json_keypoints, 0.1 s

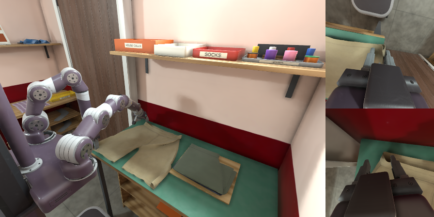R 712 19 60, 57 18 -80, 30 -95 0, 60. L 300 114 15, 1 0 -100, 0 100 0, 30. Base. Camera -147 -745 717, 75 50 -43, 56 -83 1
{"right": {"points": [643.7, -2.1, 156.5, 699.9, 57.6, 60.1, 724.4, -18.9, 60.5]}, "left": {"points": [298.5, 114.8, 134.5, 299.7, 139.2, 14.4, 299.6, 89.2, 14.7]}, "base": [0.0, 0.0, 0.000]}

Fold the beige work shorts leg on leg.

{"right": {"points": [643.8, -2.3, 156.4, 700.1, 57.5, 60.1, 724.6, -19.1, 60.4]}, "left": {"points": [298.9, 111.8, 133.4, 299.6, 134.3, 13.4, 299.6, 89.2, 13.4]}, "base": [-0.1, 0.0, 0.000]}
